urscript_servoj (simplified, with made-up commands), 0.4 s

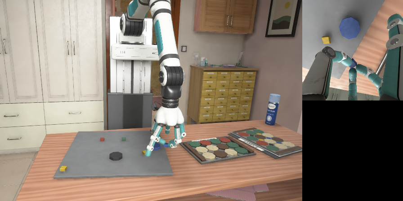R joints -11 62 87 0 31 -49, 623 112 51, 0 0 -100, 49 87 0, 15, tips 0 -16 133, 103 -34 137, 9 12 133, -9 12 133, -103 -33 137. Torso joints 861. Base. Camera 1347 -52 412, -96 13 -26, 13 99 4
servoj([-0.1963, 1.0896, 1.5132, -0.0055, 0.5383, -0.8584])
rq_move(231)
set_thumb([0.000, -0.016, 0.133])
set_index([0.103, -0.034, 0.137])
set_middle([0.009, 0.012, 0.133])
set_ring([-0.009, 0.012, 0.133])
set_little([-0.103, -0.033, 0.137])
set_torso([0.861])
set_base([0.000, 0.000, 0.0000])

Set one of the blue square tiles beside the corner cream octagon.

servoj([-0.3528, 1.1324, 1.4222, -0.0002, 0.5821, -0.6815])
rq_move(238)
set_thumb([0.000, -0.014, 0.132])
set_index([0.102, -0.033, 0.138])
set_middle([0.008, 0.011, 0.132])
set_ring([-0.008, 0.010, 0.131])
set_little([-0.102, -0.033, 0.139])
set_base([0.000, 0.000, 0.0001])
